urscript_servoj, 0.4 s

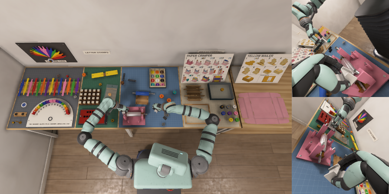R joints 91 47 -72 105 95 -64 40, 492 9 173, -1 0 -100, 52 85 -1, 18, tips 12 23 104, 20 54 105, 6 54 105. L joints 72 80 -64 94 150 -80 -46, 485 275 150, -1 0 -100, 2 100 0, 18, tips 13 -22 104, 20 -53 105, 5 -53 105. Torso joints 219. Base. Camera 111 99 1420, 37 0 -93, 0 -100 0
servoj([1.5853, 0.8270, -1.2498, 1.8406, 1.6667, -1.1187, 0.7051]) # right
rq_move(198) # right
set_thumb([0.012, 0.023, 0.104]) # right
set_index([0.020, 0.054, 0.105]) # right
set_middle([0.006, 0.054, 0.105]) # right
servoj([1.2603, 1.3914, -1.1233, 1.6430, 2.6226, -1.4047, -0.7956]) # left
rq_move(198) # left
set_thumb([0.013, -0.022, 0.104]) # left
set_index([0.020, -0.053, 0.105]) # left
set_middle([0.005, -0.053, 0.105]) # left
set_torso([0.219])
set_base([0.000, 0.000, 0.0000])

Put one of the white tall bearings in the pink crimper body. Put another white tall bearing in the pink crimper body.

servoj([1.6177, 0.6195, -1.2024, 1.6257, 1.8625, -1.1496, 0.3347]) # right
rq_move(245) # right
set_thumb([0.014, 0.043, 0.097]) # right
set_index([0.019, 0.044, 0.102]) # right
set_middle([0.005, 0.044, 0.101]) # right
rq_move(245) # left
set_thumb([0.014, -0.042, 0.098]) # left
set_index([0.018, -0.043, 0.102]) # left
set_middle([0.005, -0.044, 0.102]) # left
set_base([0.000, 0.000, -0.0004])
